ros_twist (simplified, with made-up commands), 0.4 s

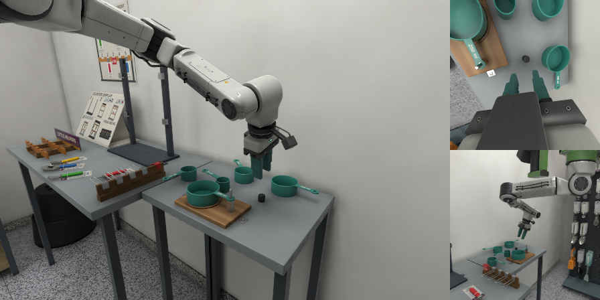R 812 26 121, 21 20 -96, 92 30 27, 32. Base. Camera 415 -465 388, 47 83 -32, 87 -50 -1

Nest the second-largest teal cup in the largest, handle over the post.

twist: {linear: {x: 0.152, y: -0.045, z: 0.001}, angular: {x: -0.98, y: -0.24, z: -0.21}}
gripper: {position: 0.032}
cmd_vel: {linear: {x: 0.000, y: 0.000}, angular: {z: 0.000}}
